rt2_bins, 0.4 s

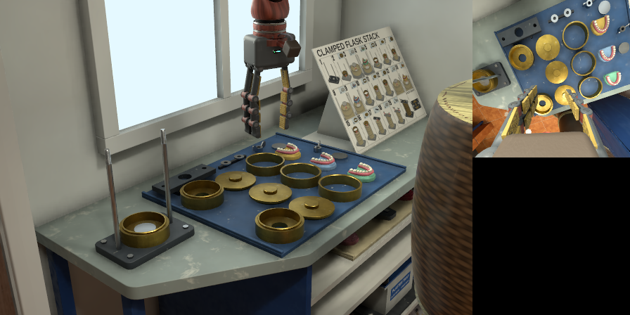R 545 35 194, 1 1 -100, -23 -97 -1, 63. Base. Camera -200 819 568, 68 -63 -38, -69 -73 -3

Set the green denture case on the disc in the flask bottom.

0 111 62 99 128 130 153 133 128 128 128
